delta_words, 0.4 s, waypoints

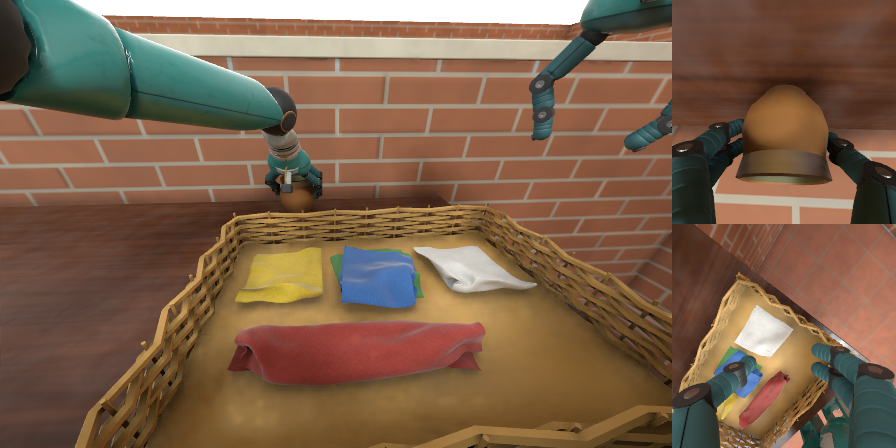R 283 28 271, 0 100 0, 68 0 -74, 60, tips 0 -39 146, 12 38 146, -12 38 147. L -100 203 552, 0 80 60, -100 0 0, 80, tips 0 50 146, 12 -48 147, -12 -47 146. Base. Head 0 29. Camera 261, 0 48 88, 100 0 0

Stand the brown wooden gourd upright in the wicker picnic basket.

R right 0 open 1t500500500i500500500m500501500 L up 39 near 5 tipaway 0 close 15t500483499i500513499m500513499 B500500500
